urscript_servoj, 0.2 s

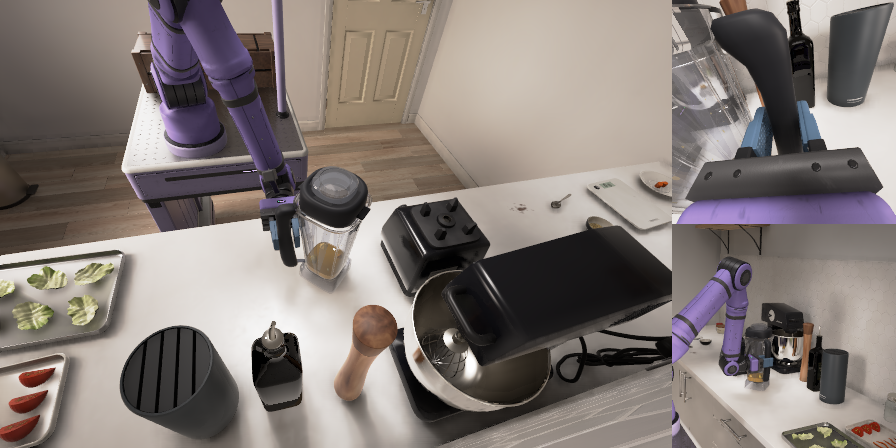R joints -14 43 19 132 30 -91 -14, 792 136 1067, 100 -6 0, -6 -100 -2, 33. Camera 1188 86 1580, -61 24 -75, 27 96 9
servoj([-0.2383, 0.7523, 0.3303, 2.2991, 0.5264, -1.5866, -0.2366])
rq_move(166)

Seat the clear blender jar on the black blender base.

servoj([-0.2324, 0.7212, 0.3374, 2.3055, 0.5326, -1.5658, -0.2349])
rq_move(255)
